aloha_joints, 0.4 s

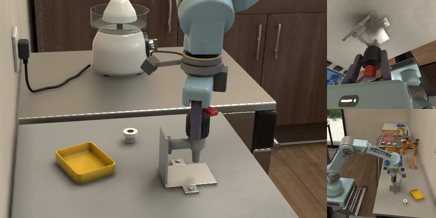R joints 30 32 41 93 -44 75 -163, 579 -23 102, 0 0 -100, -36 -93 0, 44. Torso joints 417. Camera 820 789 495, -20 -89 -41, -98 20 3
[0.527, 0.566, 0.722, 1.617, -0.768, 1.311, -2.844, 0.61, 0.417]

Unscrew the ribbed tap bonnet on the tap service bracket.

[0.526, 0.557, 0.711, 1.626, -0.755, 1.303, -2.789, 0.69, 0.417]
